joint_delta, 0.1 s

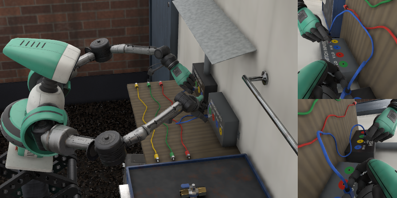R joints 116 44 -86 74 113 -52 -80, 722 -162 1007, 67 0 -74, -1 100 -1, 4, tips 18 33 106, 18 59 108, 6 45 63, -10 43 55, -22 42 50. L joints 119 34 -92 74 107 -46 -67, 723 65 1007, 68 1 -73, 0 100 1, 4, tips 17 -33 106, 18 -59 108, 6 -45 62, -10 -43 56, -22 -42 51. Torso joints 140. Base. Camera 252 -1611 2020, 14 84 -52, 99 -16 -1

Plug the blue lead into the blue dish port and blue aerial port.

R497497502493505495494496t500505497i501494497m500500500r500500500l501499501 L496497502493506495492496t500495497i501505498m500501501r500500500l501501501 B500500500
